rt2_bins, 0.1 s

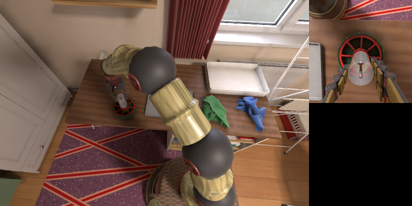R 530 420 151, 0 0 -100, 0 100 0, 49. Camera 45 198 926, 50 1 -86, 2 -100 0

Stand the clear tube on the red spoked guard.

0 128 128 124 128 128 128 171
